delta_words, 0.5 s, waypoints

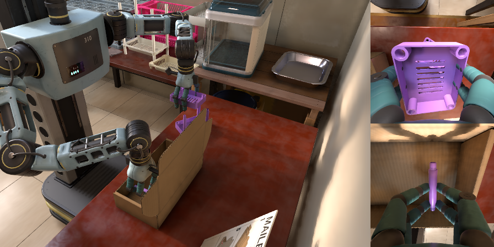R -117 685 543, -1 100 0, -49 -1 -87, 6, tips 19 -10 130, 19 12 131, -19 12 130, -19 -10 129. L 21 588 920, 5 100 5, 49 -7 87, 80, tips 18 47 131, 19 -50 130, -19 -50 131, -19 47 131. Base. Camera 1352, 1 61 79, 100 -2 0

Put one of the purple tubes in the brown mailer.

R down 40 away 2 tipaway 0 open 5t500496500i500503500m500503500r500496500 L right 0 close 15t500465495i500556486m500556487r500446485 B500500500
